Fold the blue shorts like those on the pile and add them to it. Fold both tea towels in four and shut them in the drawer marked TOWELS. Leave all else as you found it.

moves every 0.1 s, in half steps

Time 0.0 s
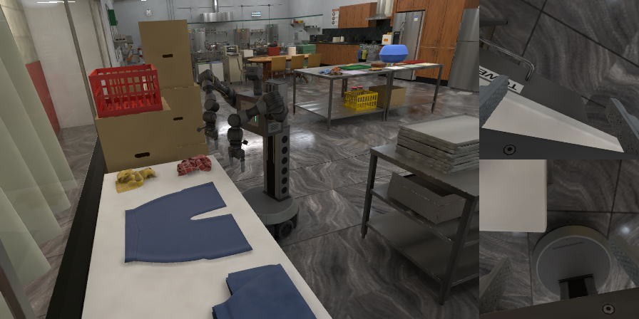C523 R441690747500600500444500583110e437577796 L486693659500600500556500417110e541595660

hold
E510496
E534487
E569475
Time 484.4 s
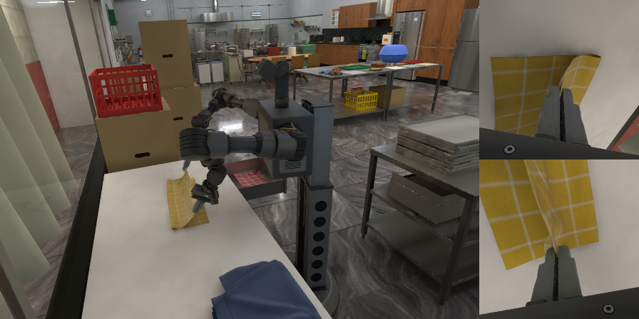C523 R410686646456584467417448477002e466597717 L440686535446584507417449478002e457587485

R546554513495502513500e540560536 L539554508495502513500e463562584
R538550512498502512500e537558532 L535548509497500514500
R529538510498500510500 L527538509498500510500
R521528506499500506500 L519528506
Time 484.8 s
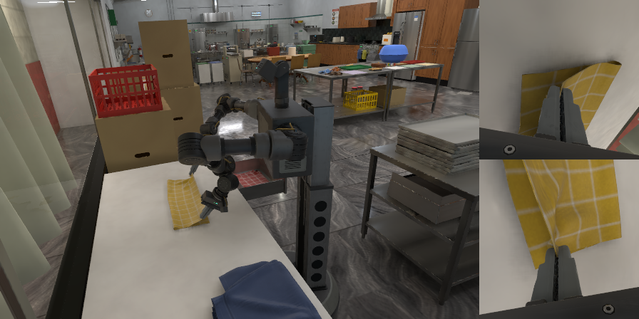C523 R417695648450580466421442479002e473608723 L446695537440580506421442479002e451597502

R513518505 L512520502498500502500
R508512500500500502512 L508514502500500502512
R504504499
R502502500
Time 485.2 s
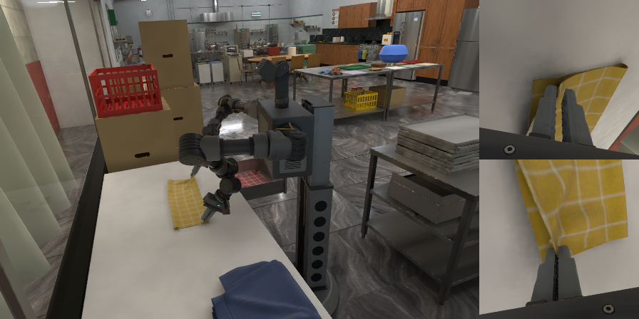C523 R419697648449579466422441479008e475610724 L448697537439579506422441479014e450600509

hold
hold
hold
R500500500500500500510 L500500500500500500510
hold
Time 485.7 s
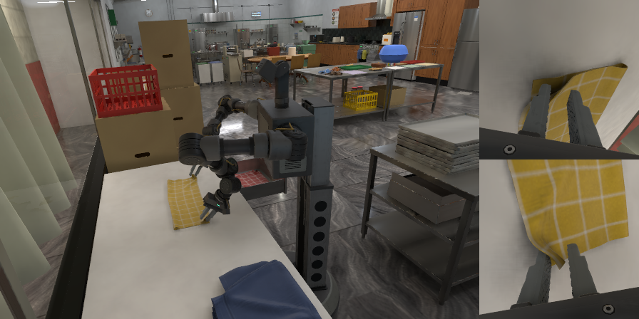C523 R418697648449579466422441479024e475610724 L448697537439579506422441479024e450600509

R504498503 L504498501
R519492508500500498500 L520494504500500498500e498480561
R536486515501500496500 L537488507501500496500e501468618
R541478518501500496500 L541476510501500496500e511456643
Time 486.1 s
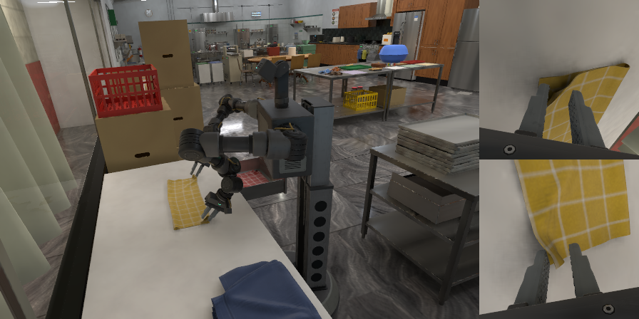C523 R422696649450580466421442479024e477609725 L451696538440580506421442479024e450597520

R538472516501500494504 L537470511499500494504
R526464505503500486500 L525464507500498488500e508436491
R516458493506500479507 L518462503504498478510e509408404
R511448486508500471500 L511450508510500471500e520398349
